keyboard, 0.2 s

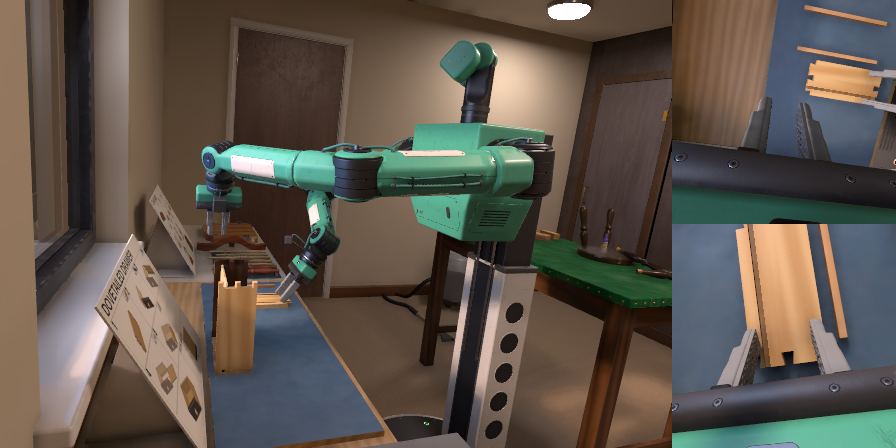R -120 466 1239, -55 81 -19, -32 0 95, 50. L -296 259 1132, -10 94 32, 95 -1 32, 24. Base. Camera 506, 2 19 98, 100 -9 0

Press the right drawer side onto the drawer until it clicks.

R> d2 f1 s6
